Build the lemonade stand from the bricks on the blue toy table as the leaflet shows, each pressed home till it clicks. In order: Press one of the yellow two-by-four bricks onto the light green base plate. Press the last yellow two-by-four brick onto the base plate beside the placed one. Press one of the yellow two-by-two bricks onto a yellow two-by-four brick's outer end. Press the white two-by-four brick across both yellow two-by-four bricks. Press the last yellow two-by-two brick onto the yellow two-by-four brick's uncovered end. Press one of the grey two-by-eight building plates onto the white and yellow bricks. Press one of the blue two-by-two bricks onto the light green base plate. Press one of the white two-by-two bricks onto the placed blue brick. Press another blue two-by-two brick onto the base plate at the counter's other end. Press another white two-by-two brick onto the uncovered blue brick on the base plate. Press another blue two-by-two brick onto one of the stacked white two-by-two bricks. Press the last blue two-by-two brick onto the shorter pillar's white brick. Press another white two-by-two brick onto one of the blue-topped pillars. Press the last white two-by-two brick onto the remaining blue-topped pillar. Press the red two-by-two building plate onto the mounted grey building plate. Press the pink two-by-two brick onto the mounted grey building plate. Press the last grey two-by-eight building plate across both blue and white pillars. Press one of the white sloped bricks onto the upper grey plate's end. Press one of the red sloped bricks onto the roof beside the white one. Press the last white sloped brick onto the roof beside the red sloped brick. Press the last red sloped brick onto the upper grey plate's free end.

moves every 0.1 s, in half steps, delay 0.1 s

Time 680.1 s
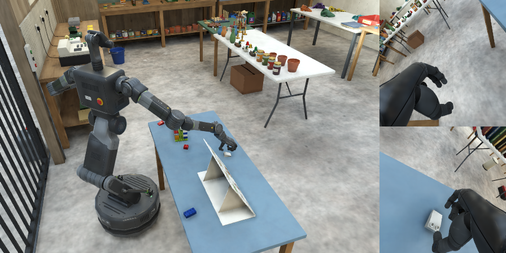C534 R560806625492600500599508507036t516511612i515582613m506543574r490540566l478539559e476720592 L333773772500600500418500442041t515481624i524426625m506425625r490460566l479461560e251724712

hold
hold
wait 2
R500498504
hold
R498498504
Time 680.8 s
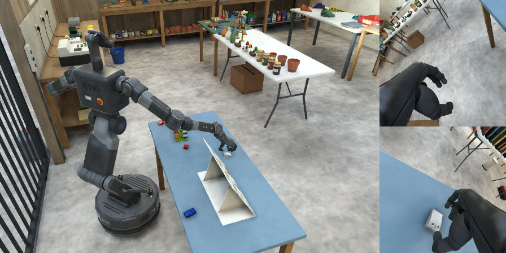C534 R560806625493600500599507507036t516511612i515582613m506543574r490540566l478539559e476720592 L333773772500600500418500442041t515481624i524426625m506425625r490460566l479461560e251724712

hold
hold
hold
R501502502
R501510502499498503500
R499524503
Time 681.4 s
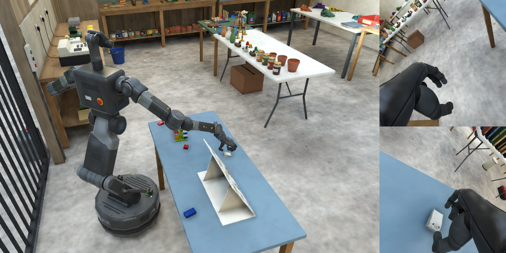C534 R559806625493600499599507507036t516511612i515582613m506543574r490540566l478539559e476720592 L333773772500600500418500442041t515481624i524426625m506425625r490460566l479461560e251724712

R498532501
R498534501
R501526502
R499518503
R498512501
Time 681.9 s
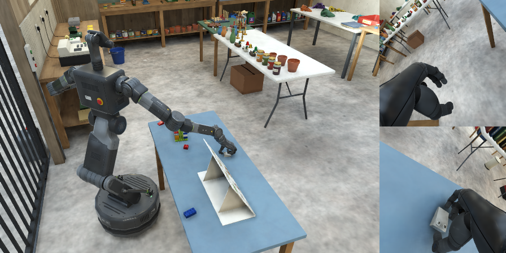C534 R560813625491600499599509508036t516511612i515582613m506543574r490540566l478539559e476726597 L333773772500600500418500442041t515481624i524426625m506425625r490460566l479461560e251724712

hold
hold
R498502501500500500500i500501501
hold
hold
R498508501t500505494i501495495
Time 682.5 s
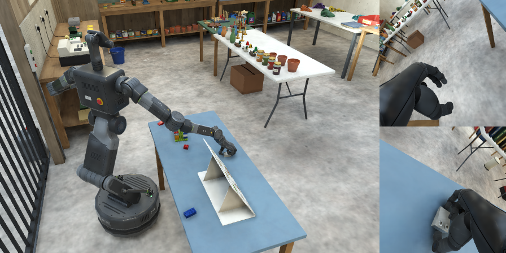C534 R560815625492600500599508508036t516512612i515582613m506543574r490540566l478539559e475727598 L333773772500600500418500442041t515481624i524426625m506425625r490460566l479461560e251724712

R498514501
R498512501t500504496
R498506501t500503499
Rt501505499i501495499m500500499r500500499
Rt501511498i502490497m500500497r500500497l501500497
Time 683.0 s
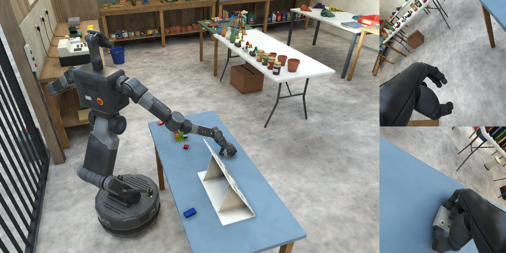C534 R560816625492600500599508508028t516517607i516577607m506543574r490540566l478539559e475728600 L333773772500600500418500442041t515481624i524426625m506425625r490460566l479461560e251724712

Rt501516496i502485495
Rt501515497m500500497r500500497
Rt501516496i502484496m500500497r500500497l501500498
Rm500500497r500500497l501500498
Rm500500497r500500497l500500498
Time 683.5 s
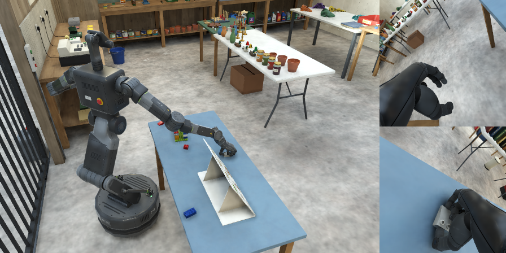C534 R560816625492600499599508508026t516519606i516576607m506543570r490540562l479539556e475728600 L333773772500600500418500442041t515481624i524426625m506425625r490460566l479461560e251724712

R496492505500494500500m500500497r500500497l500500498
R491474508500484500500
R478458522500466500500t501515496i503483494m500500497r500501498l500501498
R459456537498450501500
R445464550499438503500
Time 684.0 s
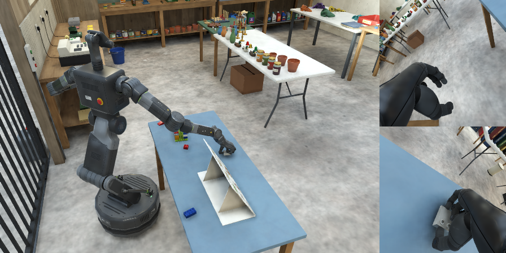C534 R558812627493600499598507519026t516519607i516576608m506543565r491540558l479539553e475724594 L334773772500600500418500442041t515481624i524426625m506425625r490460566l479461560e251724712

R440468553501434502500m500501498r499501499l500501499
R441468554501432502500
R440468553501432502500
R441468554501432502500m500501500r500502499l500501500
R440468553501432502500
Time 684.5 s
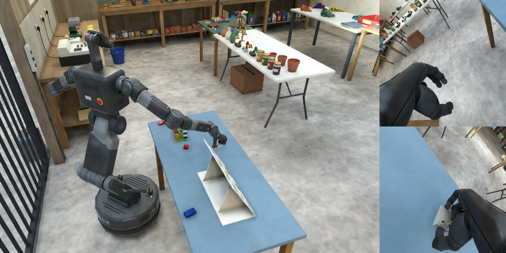C534 R544805639494600494573508568026t516519607i516576608m506544563r490542557l478541551e476715586 L333773772500600500418500442041t515481624i524426625m506425625r490460566l479461560e251724712

R441470554501432502500
R441470554503432501500
R441470554503432501500e504502507
R440468553500432500500
R442468552500432500500
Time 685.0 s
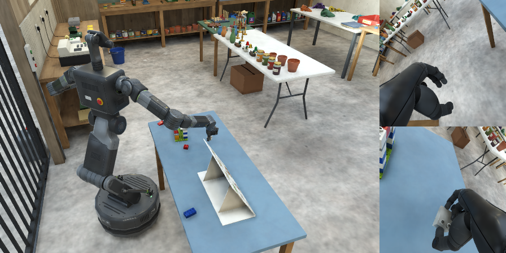C534 R529797652498600493523508597027t516519607i516576608m506545563r490543556l478542551e475714585 L333773772500600500418500442041t515481624i524426625m506425625r490460566l479461560e251724712

R440470553501432502500
R440472553499434503500
R442470552498434501500
R442470552500434500500
R442470552501434502500
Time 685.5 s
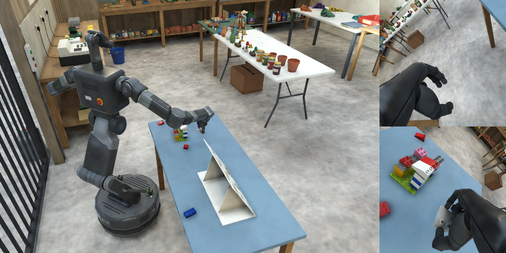C534 R514790664503600492465508593027t516519607i516576608m506545563r490543556l478542551e478716591 L333773772500600500418500442041t515481624i524426625m506425625r490460566l479461560e251724712

R441470550499434503500
R442470552498434501500
R442472552500434500500
R442472552501434502500
R441474550501434502500
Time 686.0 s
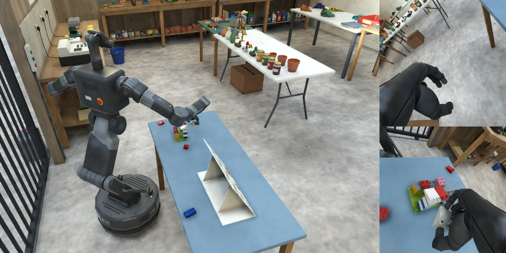C534 R500783677507600495419508558027t516519607i516576608m506545563r490543556l478542551e481721603 L333773772500600500418500442041t515481624i524426625m506425625r490460566l479461560e251724712

R439478551498434501500
R441492550498434501500
R445510550500434500500
R456528539500442500500
R473538522500458500500
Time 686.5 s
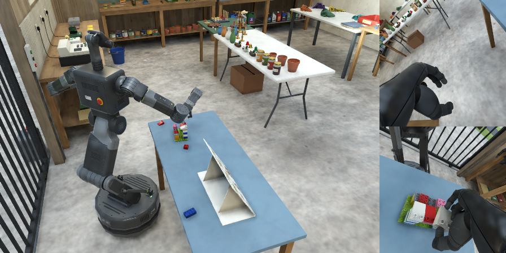C534 R485780690508600500400508504027t516519607i516576608m506545563r490543556l478542551e481727622 L333773772500600500418500442041t515481624i524426625m506425625r490460566l479461560e251724712

R490534506500474500500
R498520501
hold
hold
hold
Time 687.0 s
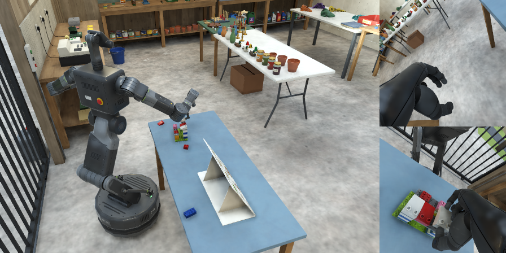C534 R481786693508600501402508482027t516519607i516576608m506545563r490543556l478542551e479730629 L333773772500600500418500442041t515481624i524426625m506425625r490460566l479461560e251724712

hold
hold
R501500497
hold
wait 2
R499512503495500507500
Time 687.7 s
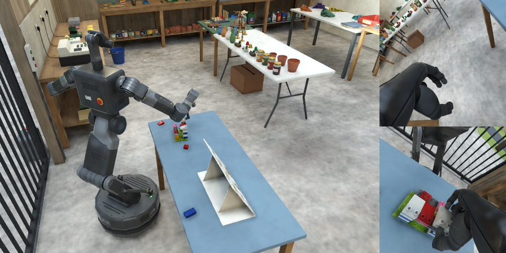C534 R482787693508600501402508483027t516519607i516576608m506545563r490543556l478542551e479730628 L333773772500600500418500442041t515481624i524426625m506425625r490460566l479461560e251724712

R500526504493500511500
R499528503494500510500
R501518497
R502508496
R501504497
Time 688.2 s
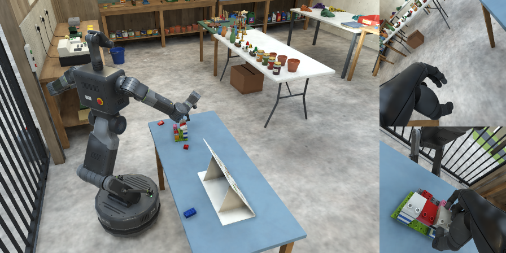C534 R481791693502600498402501482027t516519607i516576608m506545563r490543556l478542551e478731632 L333773772500600500418500442041t515481624i524426625m506425625r490460566l479461560e251724712

R499502498
R499504498
R500506500
R500508500
hold
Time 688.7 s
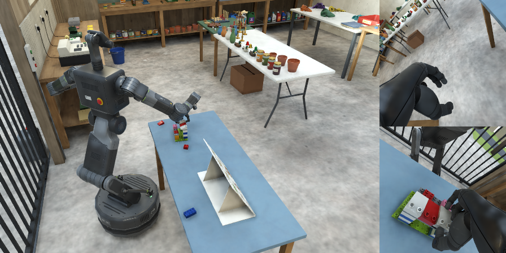C534 R481793693502600498402502482027t516519607i516576608m506545563r490543556l478542551e478732633 L333773772500600500418500442041t515481624i524426625m506425625r490460566l479461560e251724712

hold
R501500497t501511498i502487495
Rt500504500i500495499
R502498499t500499500i500501500
R502496499t499499500
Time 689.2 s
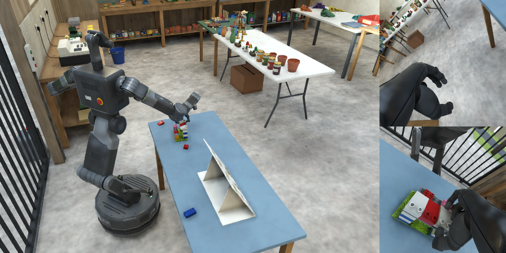C534 R481793693502600498402502482027t516519606i516576608m506545563r490543556l478542551e477732632 L333773772500600500418500442041t515481624i524426625m506425625r490460566l479461560e251724712

R500488500t500498500i500502500
R500478500t500497502i500503502
R500460500t500494506i499506506m500499502r500499501l500499501
R507448501t499491512i499510514m500499505r500500503l500500503
R532448504501500497500t500491514i499509513m500500506r500499504l501498505e520468502
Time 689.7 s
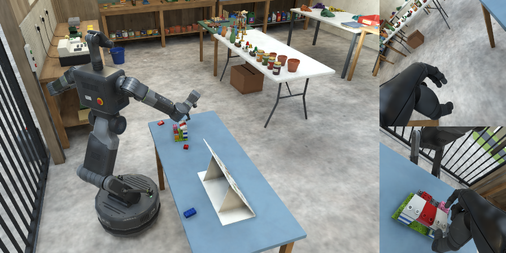C534 R481787693502600498402502482035t516513611i516583613m506545564r490543557l478541552e478731632 L333773772500600500418500442041t515481624i524426625m506425625r490460566l479461560e251724712

R558460508504500495500t500494509m500500506r500497505l500499503e525458516
R568476510t500497504i500500502m500500505r500497504l501498504e521462520
R555492508503500498500m500499505r500498504
R531498505t499499500r500500502l501499503
Rr500500502
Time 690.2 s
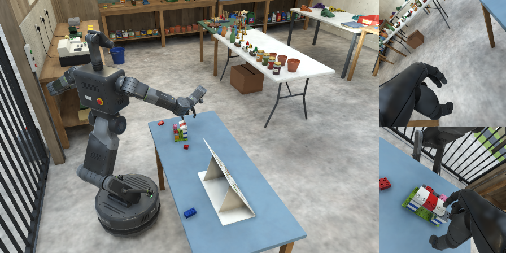C534 R494781695504600500402504483046t516505623i515590624m506544573r490539564l479539558e483723635 L333773772500600500418500442041t515481624i524426625m506425625r490460566l479461560e251724712

R500498500
Rr500501501
Rr500501501
R502502499
R503506501
R504508502501502497500
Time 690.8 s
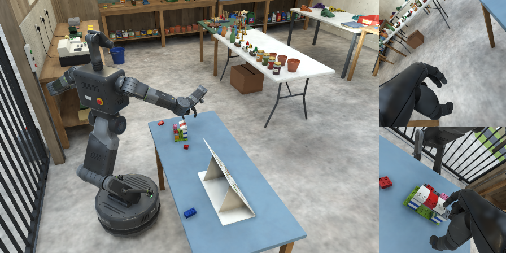C534 R495781695505600501402505482047t515505623i515589624m506543574r490540566l479539559e483723636 L333773772500600500418500442041t515481624i524426625m506425625r490460566l479461560e251724712

R501510502
R500510500
R500510500
R502510499
R501514497501500497500
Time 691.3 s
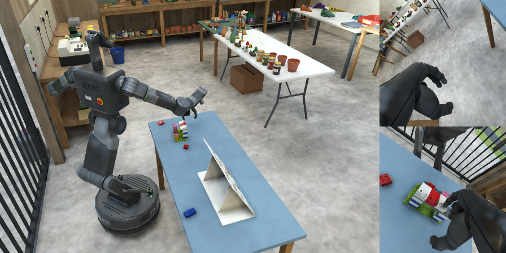C534 R495783695506600501402506483047t515505623i515589624m506543574r490540566l479539559e482724636 L333773772500600500418500442041t515481624i524426625m506425625r490460566l479461560e251724712

R501520497
R501520497500500496500
R502522499500500496500
R502520499
Ri500499501
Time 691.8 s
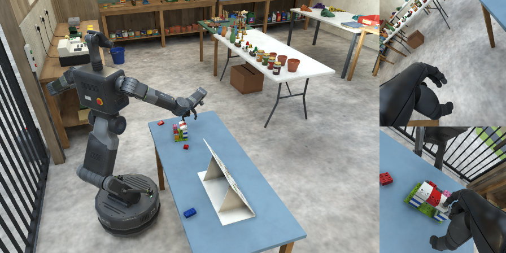C534 R495785695506600501402506483047t515505623i515590623m506543574r490540566l479539559e482724637 L333773772500600500418500442041t515481624i524426625m506425625r490460566l479461560e251724712

hold
Ri500498502
hold
hold
R503500501501500497500t500501499
R501482502500500500500t500504493i500499500
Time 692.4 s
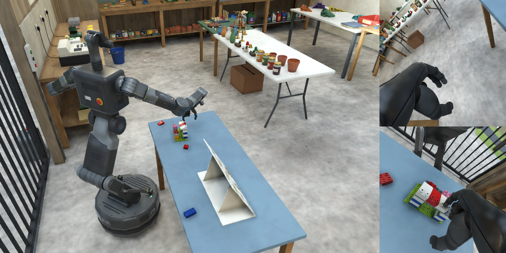C534 R495785695506600501402506483047t515505623i515590624m506543574r490540566l479539559e482724637 L333773772500600500418500442041t515481624i524426625m506425625r490460566l479461560e251724712

R501474502t500504493
R500470500500502500500t500504493
R496464500500510500500t500503500i500496499
R487456505500524500500t501510500i501487497m500500498r500500498l500501499
R466466517500542500500t500501497i500497492m500500501r499500500l500500501
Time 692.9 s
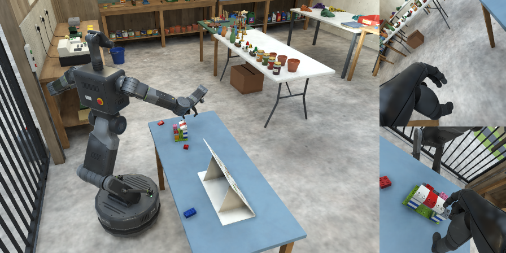C534 R495779695505600501401505485040t515510615i515588624m506543574r490540566l479539559e483723635 L333773772500600500418500442041t515481624i524426625m506425625r490460566l479461560e251724712

R447484528501556502500i500501492m500500501r500500501l500500501
R436494534502562503500t500497499i500503496m500500501r500500501
R435496535502566503500t500507498i501493499m500500498r500500499l500500498
R433498536502566503500t500499499i500499497m500500499r500499500l501500500
R433498536503566505500m500500501r500500501
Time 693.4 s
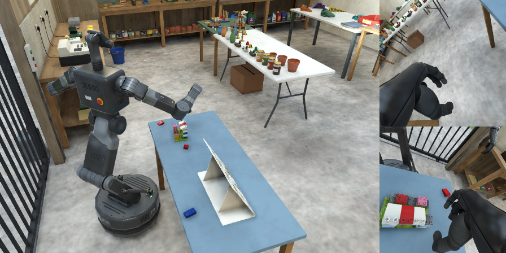C534 R483774702504600499405504531033t515514613i516581616m506543574r490540566l479539559e482726626 L333773772500600500418500442041t515481624i524426625m506425625r490460566l479461560e251724712

R433500536503566505500i499504498m500500501r500500501l500500501
R433500536504566502500
R435500535504566502500
R435498535504566502500
R432500534504566502500
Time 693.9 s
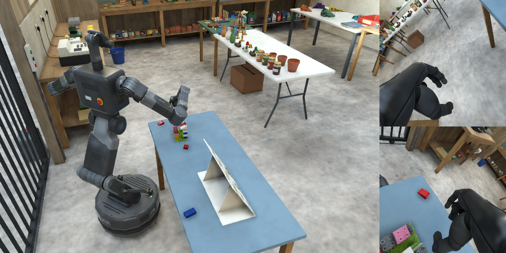C534 R466774711501600500437501578036t515511612i515582613m506543574r490540566l479539560e478731618 L333773772500600500418500442041t515481624i524426625m506425625r490460566l479461560e251724712

R430502535504566502500
R432506534503566501500
R435512535504566500500
R439522535504566500500
R444534532504568500500
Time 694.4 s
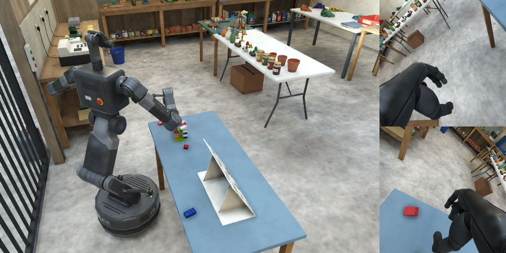C534 R449776720500600502489498599037t515511612i515582613m506543574r490540566l478539560e468742620 L333773772500600500418500442041t515481624i524426625m506425625r490460566l479461560e251724712

R452548525503568498500
R463558519503566498500
R473568513502566499500
R483574507501566497500
R492578502501564497500
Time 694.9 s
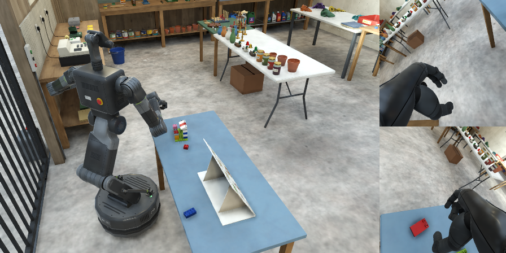C534 R437787726502600505546494589037t515511612i515582613m506543574r490540566l478539560e443759627 L333773772500600500418500442041t515481624i524426625m506425625r490460566l479461560e251724712

R497578499501562497500e439514523
R500566500501550497500e478502526
R503552501501536497500e499498526
R504532500501518497500e502500515
hold
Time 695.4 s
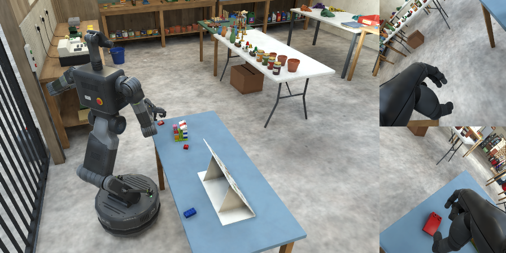C534 R436804727506600505581492559037t515511612i515582613m506543574r490540566l478539560e430763632 L333773772500600500418500442041t515481624i524426625m506425625r490460566l479461560e251724712

hold
hold
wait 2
R504500500
hold
hold
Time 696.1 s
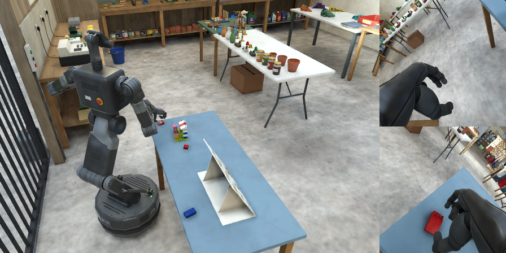C534 R436806727507600505582492557037t515511612i515582613m506543574r490540566l478539560e430763633 L333773772500600500418500442041t515481624i524426625m506425625r490460566l479461560e251724712

hold
R500506500498502501500
R498512501
R498524501
R500532500
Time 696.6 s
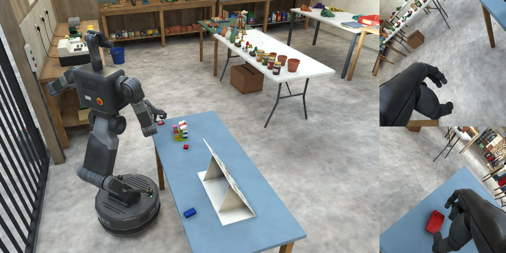C534 R436808727507600504583492556037t515511612i515582613m506543574r490540566l478539560e430763633 L333773772500600500418500442041t515481624i524426625m506425625r490460566l479461560e251724712

R502534499
R502528499
R500518500
R500512500
hold
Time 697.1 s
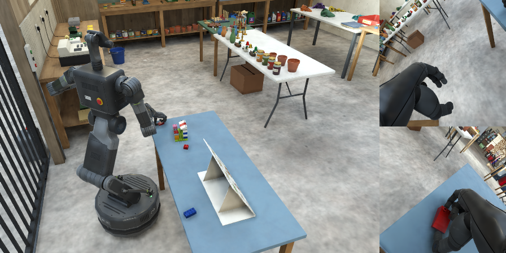C534 R436815727507600504582492556037t515511612i515582613m506543574r490540566l478539560e428763633 L333773772500600500418500442041t515481624i524426625m506425625r490460566l479461560e251724712

hold
R503504498
Rt501499501
hold
R503508498t501505495i501495494
R502514499
R503516501t501504496i501496496
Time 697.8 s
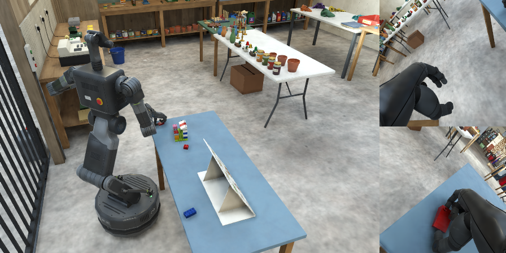C534 R436815727507600504582492556031t515515609i516579609m506543574r490540566l478539560e428763633 L333773772500600500418500442041t515481624i524426625m506425625r490460566l479461560e251724712

Rt501504499i501496500
Rt501500500i500495500
R501512497499500503500t500501500i500499500
Rt500505499i500496498m500500501r500500498l500500499
Rt501506499i501496498m500500499r500500497l501500498
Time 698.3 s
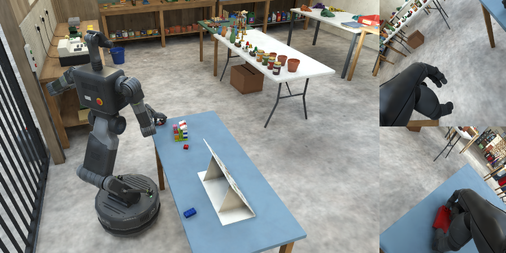C534 R436816727507600505583491556028t516516607i516576608m506543572r490540566l478539560e428763633 L333773772500600500418500442041t515481624i524426625m506425625r490460566l479461560e251724712

Rt501508498i501494498m500500498r500500497l501500497
Ri501493498m500500497r500500497
Rt501509498r500501498l500501498
R502508499i501492498r500501498l500501498
R509486495498504501500t501510498i501491498m500499498r500501498
R519460489498508501500
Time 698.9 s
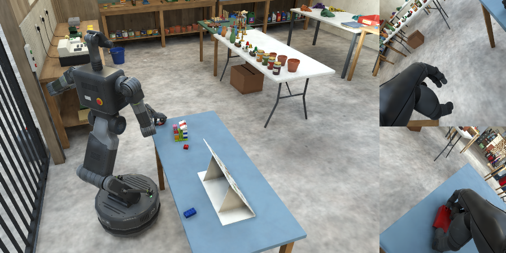C534 R436816727506600505582492556028t516517607i516575607m506545570r490541562l479540556e428763633 L333773772500600500418500442041t515481624i524426625m506425625r490460566l479461560e251724712

R550436474499516503500t500511497i501490498m500499498r500501498l500501499e525494483
R576430456498522504500t501512496i502490497m500500498l500501498e539490475
R596428446498524504500
R597430445499526505500t501513496i502488497m500500499
R598432446499526505500
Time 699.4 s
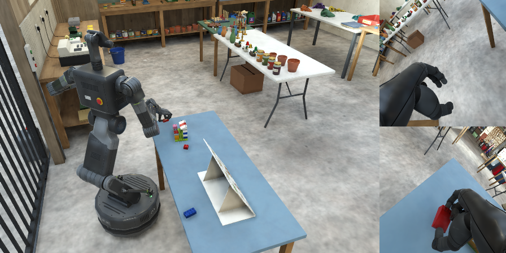C534 R449802719505600502590495544027t517518608i517575607m506544566r490542559l478541553e435762628 L333773772500600500418500442041t515481624i524426625m506425625r490460566l479461560e251724712

R597432445498526504500t500514495i501487495m500500499r499501499l500500499
R597438444496526505500e546484483
R596446445498524504500t500515495i502486495m500501498r500501498
R577474458498518504500t500516494i502485495
R554500469499512503500
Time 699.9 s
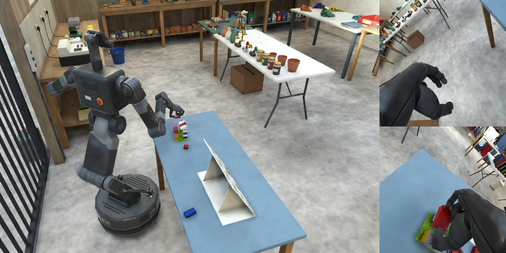C534 R473786705501600500597499523027t517518608i516575607m506545565r490543558l478541552e445758622 L333773772500600500418500442041t515481624i524426625m506425625r490460566l479461560e251724712

R526510485t501517494i503484495m500500499r500500499l500501499
R510504494499504498500
hold
hold
hold
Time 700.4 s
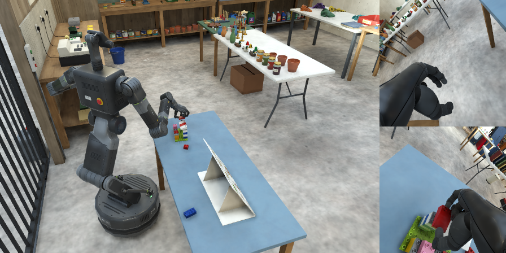C534 R480786701500600500599500517027t516518608i517575608m506545563r490543557l478542551e446757620 L333773772500600500418500442041t515481624i524426625m506425625r490460566l479461560e251724712

hold
R502512499499500503500
R501524497499502503500
R501526497
R501520497
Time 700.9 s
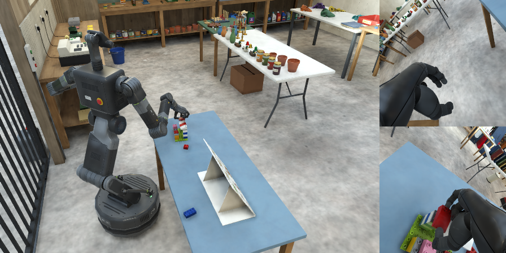C534 R480789701499600499599501516027t516518608i517575608m506545563r490543556l478542551e446758620 L333773772500600500418500442041t515481624i524426625m506425625r490460566l479461560e251724712

R502512496
R502510496
R502508499
R502508499
hold
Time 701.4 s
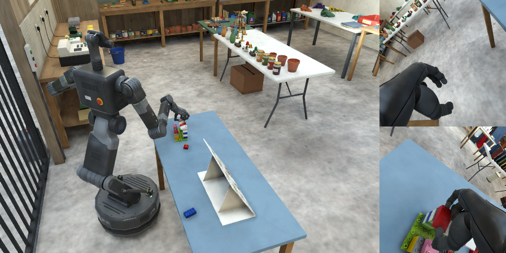C534 R480792700499600499599501516027t517518608i517575607m506545563r490543556l478542551e445758619 L333773772500600500418500442041t515481624i524426625m506425625r490460566l479461560e251724712

hold
R502502499t500513496i501488497
R502500499t500505499i500496499
Rt500499500i500501500
R502498499501500502500t499499500
R502490499t499498500i500502500
R502480499t500497502i500503500
R502466499t500494506i499506506m500500502r500499501l500499501
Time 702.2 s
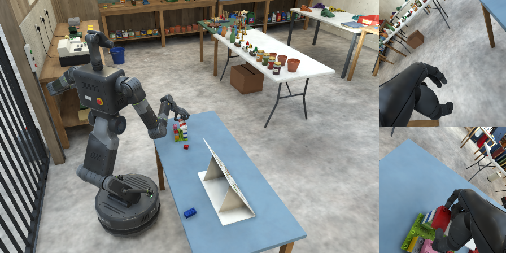C534 R480791700498600500599502516030t516516608i517577607m506545563r490543556l478542551e445758619 L333773772500600500418500442041t515481624i524426625m506425625r490460566l479461560e251724712

R498458501t500491511i499511514m500499505r500498504l500500503
R483456498499500503500t499491512i499507514m500500506l500499504e509496508
R467460494499498505500m500500506r500497504
R461474492499496507500i500501503m500499505r500498503l501498504
R464490493t500500501i499502501m500499504r500499503
